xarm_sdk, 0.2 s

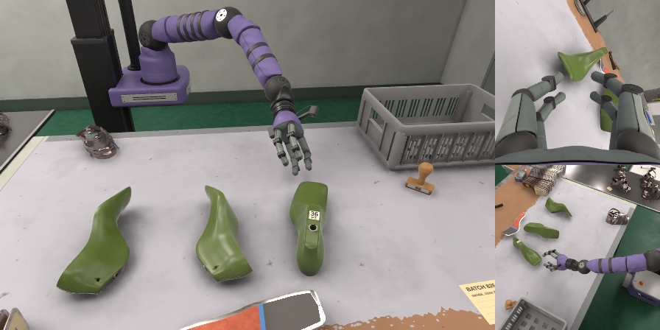R 480 -735 70, 5 -92 -39, -54 -35 77, 41, tips 18 -28 147, 18 29 147, -18 29 147, -18 -29 147. Camera 298 -1403 528, 7 82 -56, 100 -9 0
arm.set_servo_cartesian([479.7, -734.5, 69.6, 116.8, -30.8, -11.4])
arm.set_gripper_position(276)
arm.move_thumb(18.4, -28.3, 147.1)
arm.move_index(18.4, 28.6, 146.7)
arm.move_middle(-18.4, 28.6, 146.7)
arm.move_ring(-18.4, -28.6, 146.7)

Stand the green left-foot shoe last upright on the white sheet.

arm.set_servo_cartesian([486.3, -735.8, 70.3, 114.9, -23.9, -5.1])
arm.set_gripper_position(279)
arm.move_thumb(18.4, -28.6, 147.1)
arm.move_index(18.4, 29.1, 147.0)
arm.move_middle(-18.4, 29.1, 147.0)
arm.move_ring(-18.4, -29.1, 147.0)
